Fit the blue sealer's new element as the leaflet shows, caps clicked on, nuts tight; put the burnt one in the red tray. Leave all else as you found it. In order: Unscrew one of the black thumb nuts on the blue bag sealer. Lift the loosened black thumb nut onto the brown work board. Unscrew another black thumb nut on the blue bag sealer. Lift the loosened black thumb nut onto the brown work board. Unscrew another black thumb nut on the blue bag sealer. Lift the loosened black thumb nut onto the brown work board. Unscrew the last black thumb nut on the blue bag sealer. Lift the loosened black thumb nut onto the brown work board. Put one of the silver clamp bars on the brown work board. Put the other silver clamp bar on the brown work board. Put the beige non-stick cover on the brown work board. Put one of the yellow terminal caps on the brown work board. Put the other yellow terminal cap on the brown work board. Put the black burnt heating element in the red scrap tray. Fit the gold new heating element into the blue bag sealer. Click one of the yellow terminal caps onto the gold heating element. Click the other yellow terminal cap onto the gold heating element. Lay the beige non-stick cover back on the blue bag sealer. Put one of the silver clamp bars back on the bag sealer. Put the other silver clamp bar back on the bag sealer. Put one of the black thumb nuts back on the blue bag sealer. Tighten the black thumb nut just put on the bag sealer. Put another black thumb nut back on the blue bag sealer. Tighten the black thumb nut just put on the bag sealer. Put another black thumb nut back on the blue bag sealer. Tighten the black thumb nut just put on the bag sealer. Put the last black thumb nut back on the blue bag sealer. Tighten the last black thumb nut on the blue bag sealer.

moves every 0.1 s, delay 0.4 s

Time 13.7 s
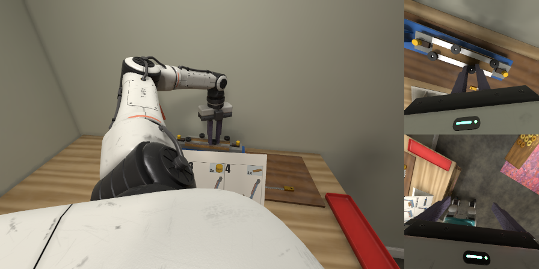C532 R594531227500600500519500402128e570498165 L512616413500600500591500542024e463532359 E580532

L501500500500442500500
L501500500500442500500
L501500500500442500500
L501499501500441499500
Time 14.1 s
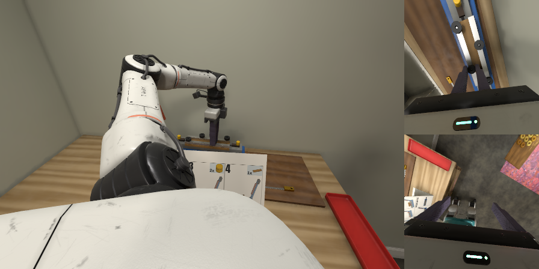C532 R594531227500600500519500402128e570498165 L512616413500600500512500599023e463530359 E580532

L501499501500441499500
L501499501500442500500
L501499501501442500500
L501499501501442500500
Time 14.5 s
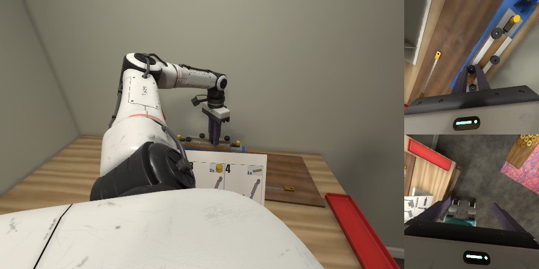C532 R594531227500600500519500402128e570498165 L512616413500600500439500579023e464530359 E580532

L500499501500442499500
L500499501500441499500
L500499501501441500500
L501499501501442500500
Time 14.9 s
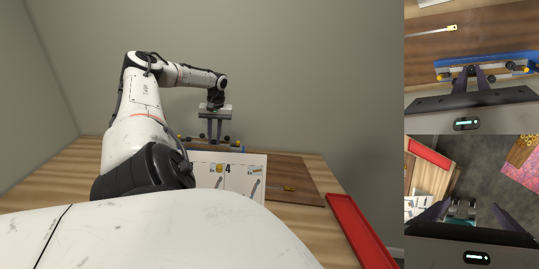C532 R594531227500600500519500402128e570498165 L512616413500600500400500502023e464529359 E580532

L501499501501446500511
L500499501501466500500
hold
hold
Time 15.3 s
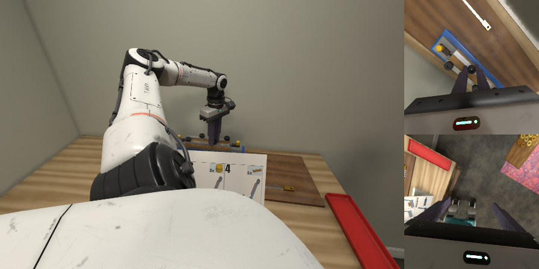C532 R594531227500600500519500402128e570498165 L512616413500600500436500423023e465527359 E580532

L500501499500504500500
L500501499500524500500
L500500500500545500500
L500500500500554500500
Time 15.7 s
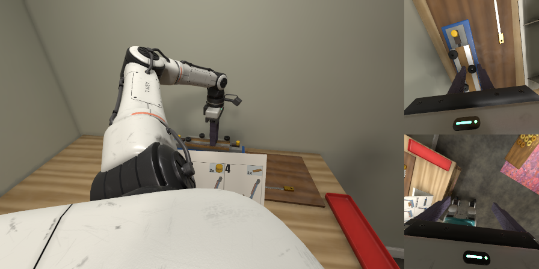C532 R594531227500600500519500402128e570498165 L512615414500600500472500404034e465526359 E580532

L500501500500556500500
L500501499500556501500
L500500500500556501500
L499500500500556500500
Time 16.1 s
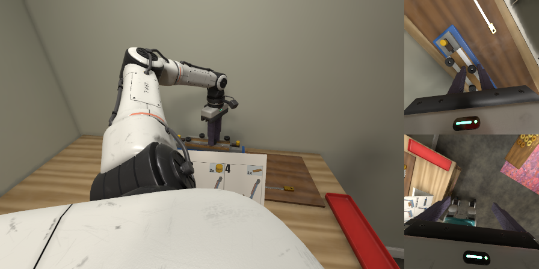C532 R594531227500600500519500402128e570498165 L512615413500600501432500426034e465527359 E580532

L500500500500555500500
L500500500500555501500
L500500500500556501500
L500500500500556500500
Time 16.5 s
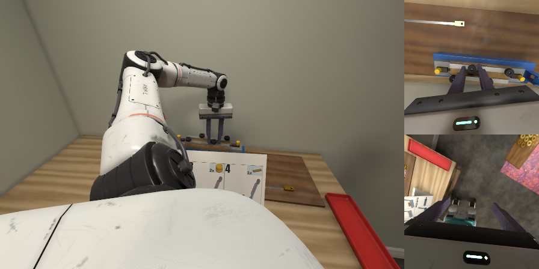C532 R594531227500600500519500402128e570498165 L512615413500600501400500503034e464528359 E580532

L500500500500556500500
L500500500500556501500
L500500500500556501500
L500500500500556500500
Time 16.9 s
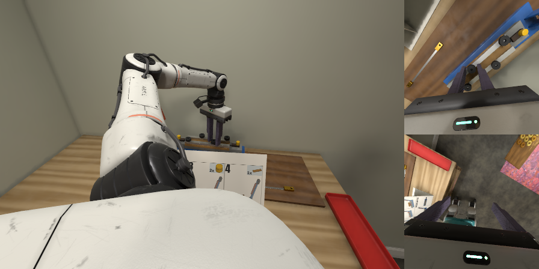C532 R594531227500600500519500402128e570498165 L512615413500600500445500584034e463530359 E580532

L500500500500555500500
L500500500500555500500
L500500500500556500500
L500500500500556500500
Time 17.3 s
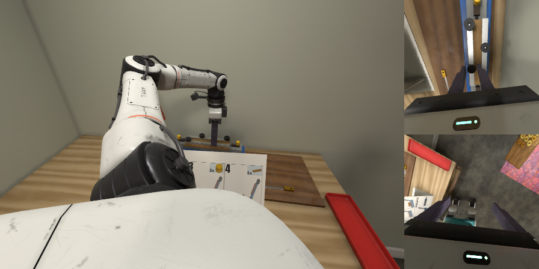C532 R594531227500600500519500402128e570498165 L512615413500600500518500598034e463531359 E580532

L500500500500556500500
L500500500500556500500
L500500500500552500479
L500500500500532500500
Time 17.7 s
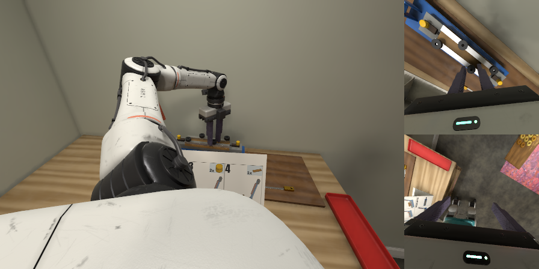C532 R594531227500600500519500402128e570498165 L513615413500600500591500542034e462532359 E580532

hold
hold
hold
hold
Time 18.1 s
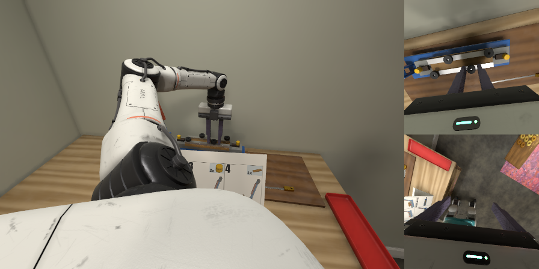C532 R594531227500600500519500402128e570498165 L513615413500600500597500476034e462532359 E580532

L500500500500496500500
L500500500500476500500
L500500500501453500500
L500500500501443500500
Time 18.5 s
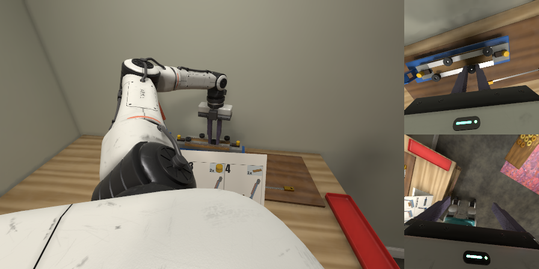C532 R594531227500600500519500402128e570498165 L512615413500600500596500472024e462533359 E580532

L500500500500442500500
L501500500500442499500
L501500500500442499500
L501500500500442500500
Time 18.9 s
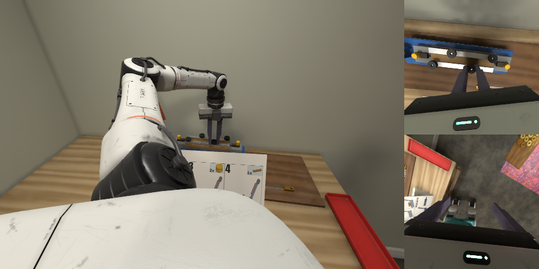C532 R594531227500600500519500402128e570498165 L512615413500600500598500520023e462532359 E580532

L501500500500442500500
L501500500501441500500
L500500500501441500500
L501500501501442500500
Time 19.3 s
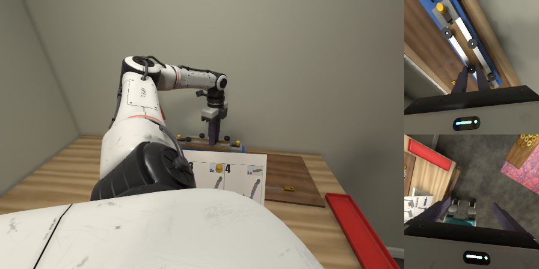C532 R594531227500600500519500402128e570498165 L512615413500600500546500589023e463531359 E580532

L501500501501442500500
L501500501501442500500
L500500501501442500500
L500500501501442500500
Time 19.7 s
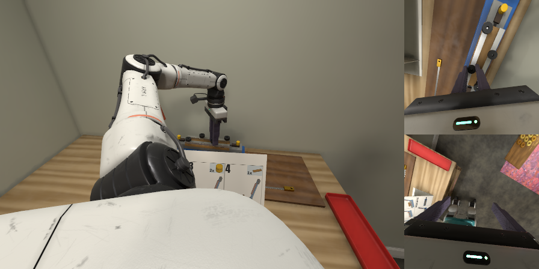C532 R594531227500600500519500402128e570498165 L512615413500600500449500586023e463530359 E580532

L500500501500441500500
L501500501500441500500
L501500501501442500500
L500499501500442500500
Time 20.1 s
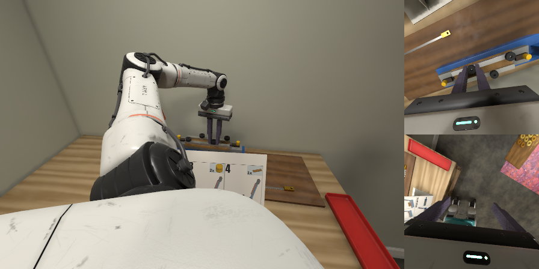C532 R594531227500600500519500402128e570498165 L512615413500600500403500526023e464529359 E580532

L500499501500442500500
L500499501501442500500
L500499501501445500511
L500499501501466500500
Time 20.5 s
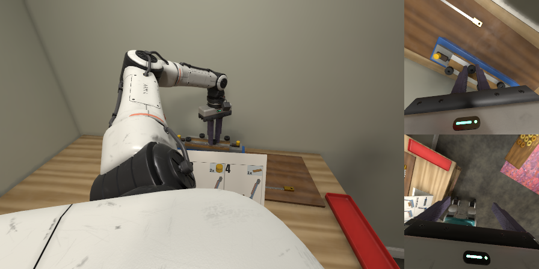C532 R594531227500600500519500402128e570498165 L512615413500600500427500432023e464528359 E580532

L500499501501489500500
hold
L500500500
L500501499500500500500
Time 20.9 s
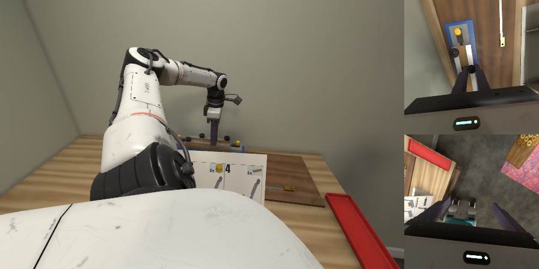C532 R594531227500600500519500402128e570498165 L512615413500600500489500401023e465527359 E580532

hold
hold
L500500500500524500500
L500500500500548500500
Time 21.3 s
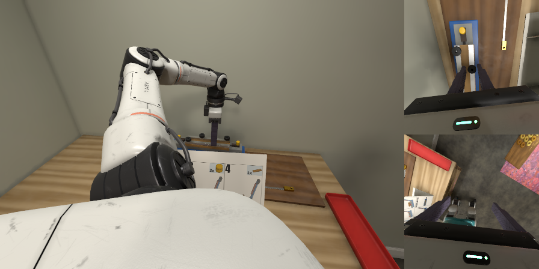C532 R594531227500600500519500402128e570498165 L512615413500600500493500400034e465527359 E580532

L500500500500555500500
L500500500500556500500
L500500500500556500500
L500501500500556501500
L500500500500556501500
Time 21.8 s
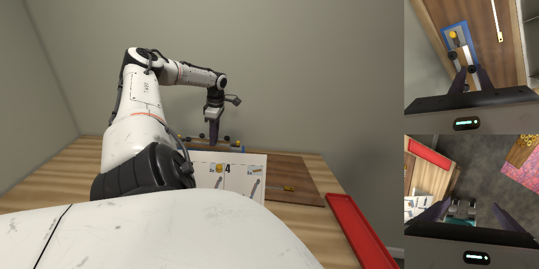C532 R594531227500600500519500402128e570498165 L512615413500600500458500409034e464527359 E580532

L500500500500555500500
L500500500500555500500
L500500500500556501500
L500500500500556501500
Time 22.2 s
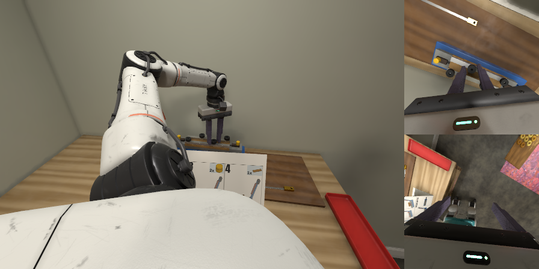C532 R594531227500600500519500402128e570498165 L513615413500600500404500472034e464529359 E580532

L500500500500556500500
L500500500500556500500
L500500500500556500500
L500501500500556500500
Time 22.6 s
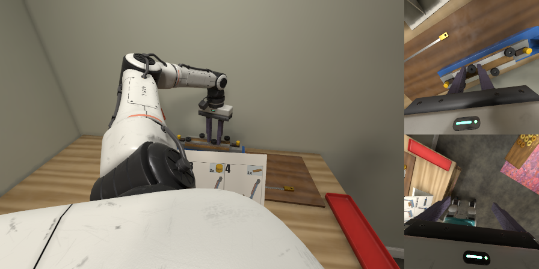C532 R594531227500600500519500402128e570498165 L513615413500600500416500554034e463530359 E580532

L499500500500555500500
L500500500500555500500
L500500500500556500500
L500500500501556500500
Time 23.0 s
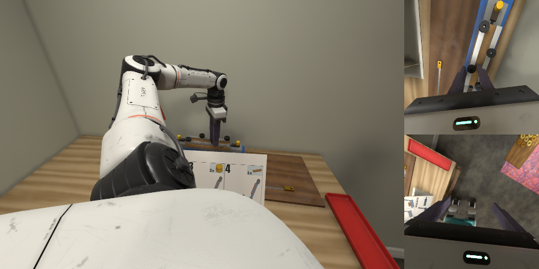C532 R594531227500600500519500402128e570498165 L513615413500600500486500599034e463531359 E580532

L500500500501556500500
L500500500500556501500
L500500500500552501479
L500500500500532500500
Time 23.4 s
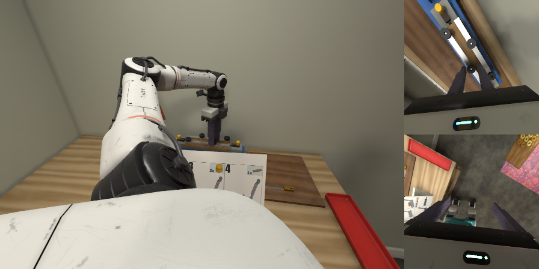C532 R594531227500600500519500402128e570498165 L513615413500600500566500575034e463532359 E580532

hold
hold
hold
hold
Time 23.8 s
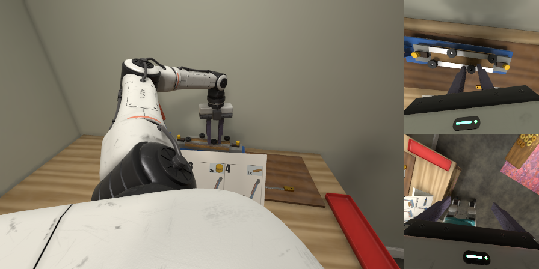C532 R594531227500600500519500402128e570498165 L512615413499600500600501502034e462533359 E580532

L500500500500496500500
L500500500500475500500
L500500500500453500500
L500500500500444499500
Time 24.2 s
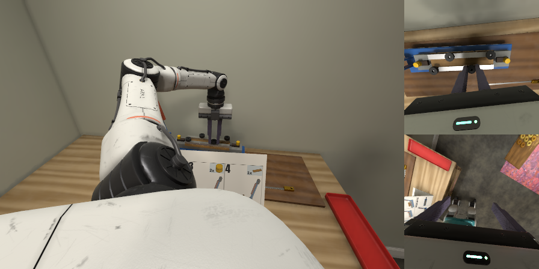C532 R594531227500600500519500402128e570498165 L512615413500600500600500493023e462532359 E580532

L500500501500442499500
L500500501500442500500
L500499500500442500500
L500499500501441500500
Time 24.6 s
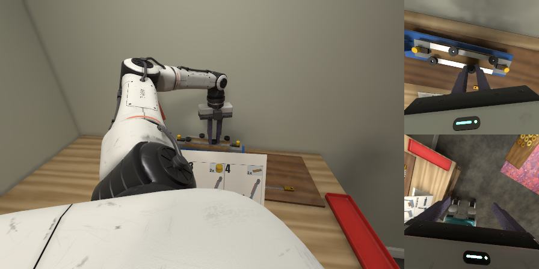C532 R594531227500600500519500402128e570498165 L512615413500600500596500530023e462532359 E580532

L500499500501441500500
L500499500500442500500
L500499501500442500500
L500499501501442500500
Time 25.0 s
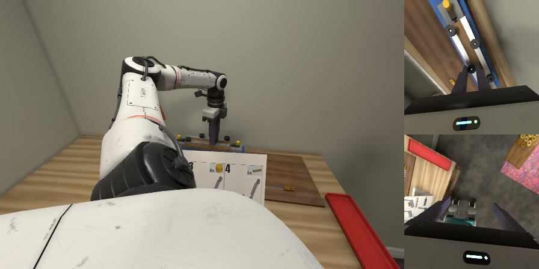C532 R594531227500600500519500402128e570498165 L512615413500600500537500593023e463531359 E580532

L500499500501442500500
L500499500500442500500
L500499500500441500500
L500499500500441500500
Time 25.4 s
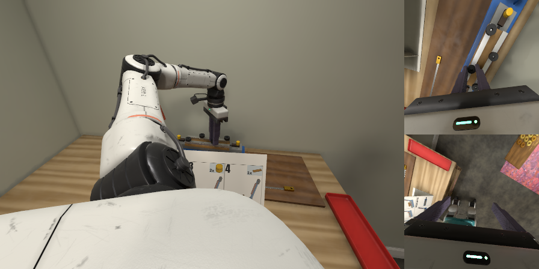C532 R594531227500600500519500402128e570498165 L512615413500600500451500587023e463530359 E580532

L500499500500442500500
L500499500500442500500
L501499500500442500500
L501499500500442500500
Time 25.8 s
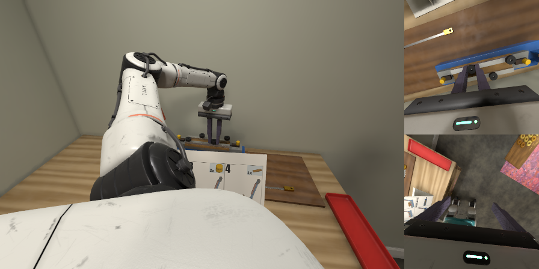C532 R594531227500600500519500402128e570498165 L512615413500600500401500516023e463529359 E580532

L500499500500441500500
L500499500500441500500
L500499500501446500511
L501499500501467500500
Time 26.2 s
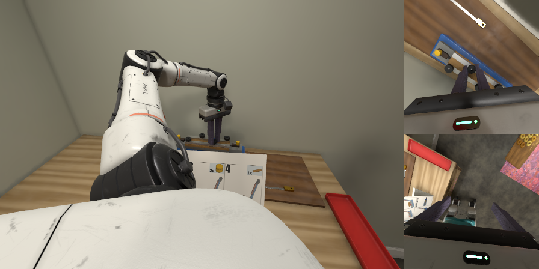C532 R594531227500600500519500402128e570498165 L512615413500600500426500433023e464528359 E580532

L501499500500489500500
hold
hold
L499500500500500500500
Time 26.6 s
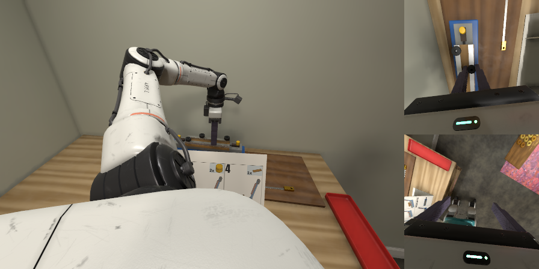C532 R594531227500600500519500402128e570498165 L512615413500600500503500400023e465526359 E580532

L499501500500504500500
L500501500500524500500
L500500500500545500500
L500500500500554500500
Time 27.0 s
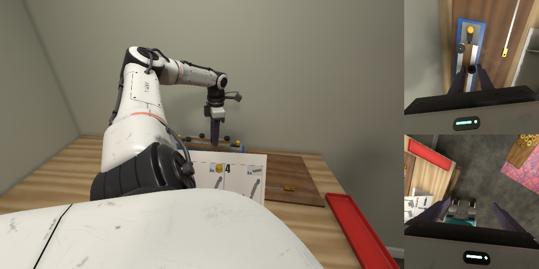C532 R594531227500600500519500402128e570498165 L513615413500600500513500401034e465526359 E580532

L500500500500555500500
L500501500500556500500
L500500500500556500500
L499500500500556501500
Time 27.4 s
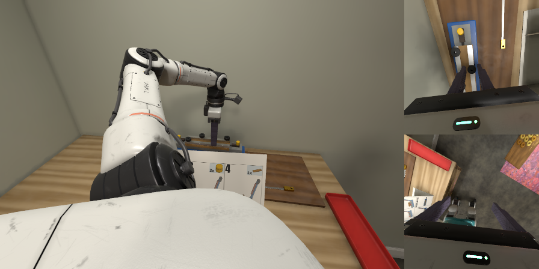C532 R594531227500600500519500402128e570498165 L512615413500600500478500403034e464527359 E580532

L499500500500556501500
L500500500500555500500
L500500500500555500500
L500500500500556500500
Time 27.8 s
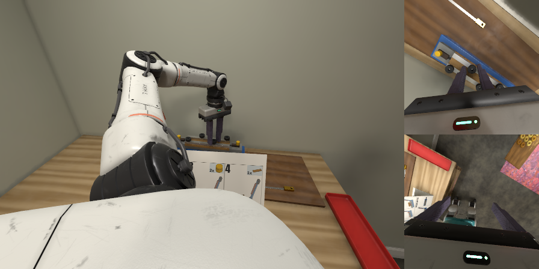C532 R594531227500600500519500402128e570498165 L513615413500600500412500453034e464529359 E580532

L500500500500556500500
L500500500500556500500
L500500500500556501500
L500500500500556501500
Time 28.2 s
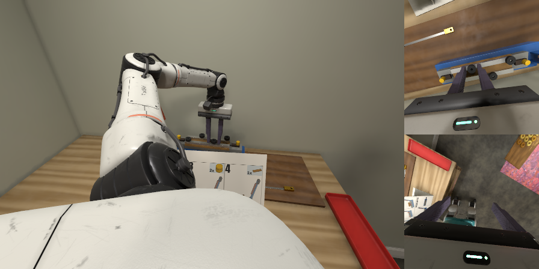C532 R594531227500600500519500402128e570498165 L512615413500600500406500535034e463530359 E580532

L500500500500556500500
L500500500500555500500
L500500500500555500500
L500500500500556500500
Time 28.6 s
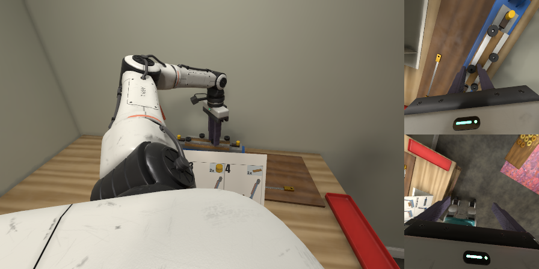C532 R594531227500600500519500402128e570498165 L512615413500600500466500594034e463531359 E580532

L500500500500556500500
L500500500500556500500
L500500500500552500479
L500500500500532500500
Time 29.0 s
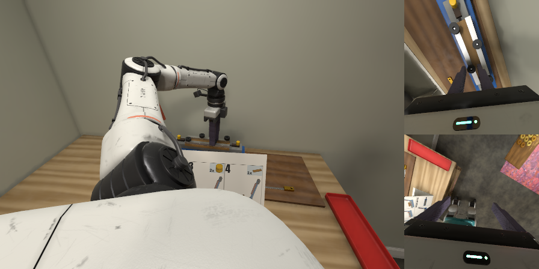C532 R594531227500600500519500402128e570498165 L513615413500600500549500587034e463532359 E580532

hold
hold
hold
hold
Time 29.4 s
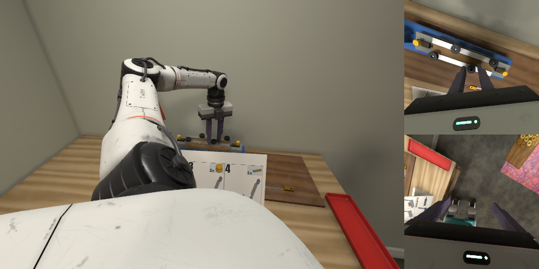C532 R594531227500600500519500402128e570498165 L512615413500600500597500522034e462532359 E580532

hold
hold
L500500500500476500500
L500500500501451500500
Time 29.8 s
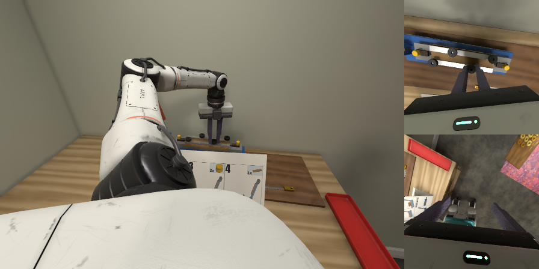C532 R594531227500600500519500402128e570498165 L512615413500600500599500514023e462532359 E580532

L500500500501442499500
L500500500500442499500
L501500501500442500500
L501500500500442500500
L500500500501441500500
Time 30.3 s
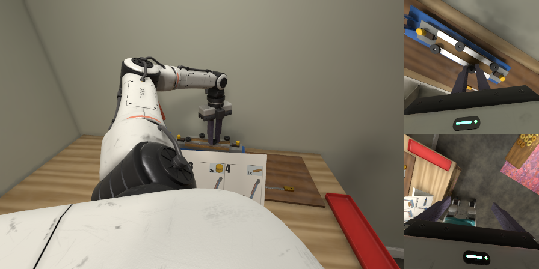C532 R594531227500600500519500402128e570498165 L512615413500600500582500558023e462532359 E580532

L500500500500441500500
L500500500500442500500
L500500500501442500500
L500500500501442500500
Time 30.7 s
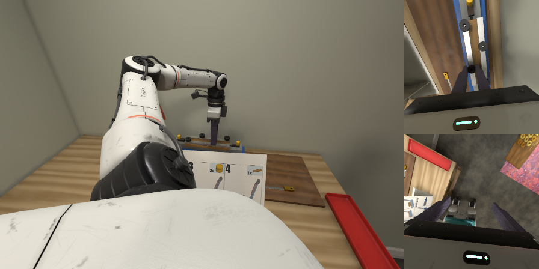C532 R594531227500600500519500402128e570498165 L512615413500600500506500600023e463531359 E580532

L501500500500442500500
L500500500500442500500
L500500500500441500500
L500500500500441500500
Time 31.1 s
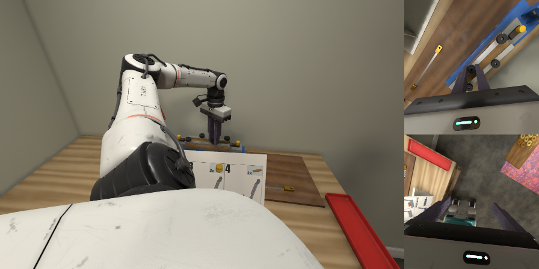C532 R594531227500600500519500402128e570498165 L512615413500600500426500567023e463530359 E580532

L500500500500442500500
L501500500500442500500
L501500500501442500500
L500500500501442500500
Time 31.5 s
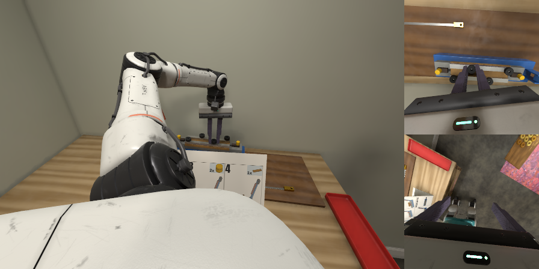C532 R594531227500600500519500402128e570498165 L512615413500600500401500484023e464529359 E580532

L500499501500441499500
L500498500500441499500
L500498500500446500500
L500498500500467500500
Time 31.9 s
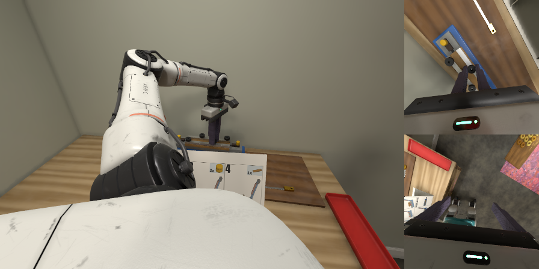C532 R594531227500600500519500402128e570498165 L512615413500600500450500413023e464528359 E580532

L500498500500489500500
L500498500
hold
hold
